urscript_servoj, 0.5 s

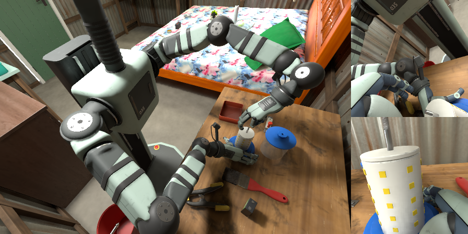R joints 78 27 66 112 -5 59 -18, 509 50 790, 30 76 -57, 93 -37 0, 81, tips 12 -31 89, 18 110 90, 3 110 90, -10 111 88. L joints 117 4 32 54 -30 -92 -96, 514 49 951, 0 1 -100, 82 57 0, 66, tips 13 0 104, 20 -78 105, 6 -78 105, -8 -34 55. Torso joints 636. Base. Camera 433 -351 1398, -31 59 -75, 93 36 -10
servoj([1.3575, 0.4759, 1.1574, 1.9484, -0.0890, 1.0293, -0.3139]) # right
rq_move(0) # right
set_thumb([0.012, -0.031, 0.089]) # right
set_index([0.018, 0.110, 0.090]) # right
set_middle([0.003, 0.110, 0.090]) # right
set_ring([-0.010, 0.111, 0.088]) # right
servoj([2.0472, 0.0765, 0.5534, 0.9403, -0.5250, -1.6136, -1.6732]) # left
rq_move(47) # left
set_thumb([0.013, 0.000, 0.104]) # left
set_index([0.020, -0.078, 0.105]) # left
set_middle([0.006, -0.078, 0.105]) # left
set_ring([-0.008, -0.034, 0.055]) # left
set_torso([0.636])
set_base([0.000, 0.000, 0.0000])

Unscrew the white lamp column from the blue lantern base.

servoj([1.3572, 0.4765, 1.1579, 1.9480, -0.0897, 1.0280, -0.3160]) # right
set_thumb([0.011, -0.031, 0.089]) # right
set_ring([-0.010, 0.111, 0.089]) # right
servoj([2.0213, 0.0501, 0.5491, 0.9106, -0.5569, -1.6610, -1.7192]) # left
rq_move(46) # left
set_middle([0.006, -0.079, 0.105]) # left
